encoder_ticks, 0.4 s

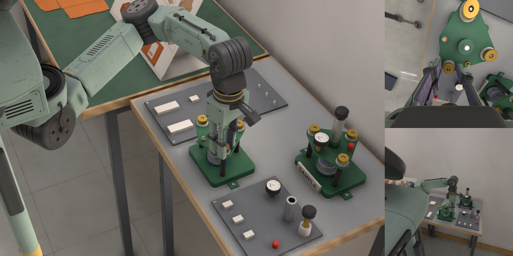R joints -27 101 68 115 -109 -105 163, 573 -214 118, 0 0 -100, 97 25 0, 32. Torso joints 590. Base. Camera 64 -927 1005, 37 62 -69, 86 -50 1
1736,3192,2821,3357,804,857,3902,32,590,0,0,2048

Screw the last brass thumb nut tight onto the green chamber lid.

1713,3252,2857,3358,770,916,3489,33,591,0,0,2048
